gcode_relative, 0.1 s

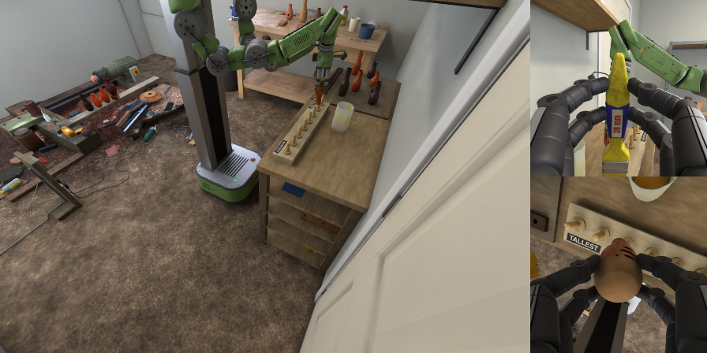R 582 68 1030, 0 18 -98, 38 -91 -17, 32, tips 19 -24 146, 18 24 146, -18 23 145, -18 -24 146. L 503 251 1151, 36 -89 28, -93 -37 1, 15, tips 18 15 146, 18 -16 146, -18 -18 145, -18 16 146. Base. Camera 841 -971 1514, -31 59 -75, 88 48 1

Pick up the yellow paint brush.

T1 G91 G1 X-1.6 Y2.2 Z-0.7 A-2.4 B-0.1 C2.3 S17.2
T2 G91 G1 X-0.3 Y1.6 Z0.1 A-0.2 B0.1 C-0.2 S0.3
